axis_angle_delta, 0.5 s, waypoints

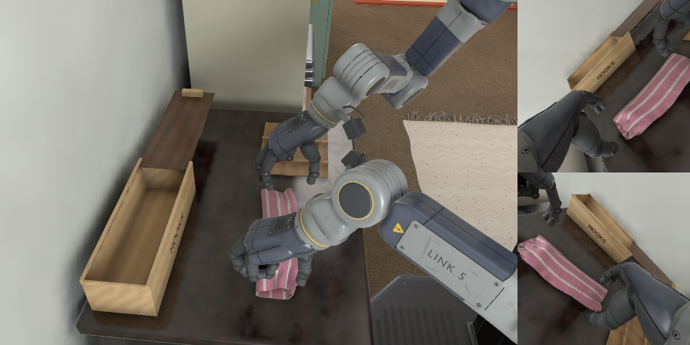R 447 9 69, -4 -1 -100, 99 15 -4, 62, tips 15 8 125, 24 85 125, 7 85 125, -10 40 66, -22 39 60. L 461 221 69, -1 0 -100, -98 21 0, 68, tips 15 -6 125, 24 -88 125, 6 -88 126, -10 -40 66, -22 -39 59. Base. Camera 443 651 626, 7 -76 -64, -100 -10 0

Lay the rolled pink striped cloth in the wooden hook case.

right position: 1.3 0.2 0.0; rotation: 0.19 -0.68 -0.71 3.0; gripper: 6.2; thumb: 0.0 0.0 0.0; index: 0.0 0.0 0.0; middle: 0.0 0.0 0.0; ring: 0.0 0.0 0.0; little: 0.1 0.0 0.0
left position: 0.0 -0.9 0.0; rotation: -0.30 0.03 0.95 0.3; gripper: 6.8; thumb: 0.0 0.0 0.0; index: 0.0 0.0 0.0; middle: 0.0 0.0 0.0; ring: 0.0 0.0 0.0; little: 0.0 0.0 0.0
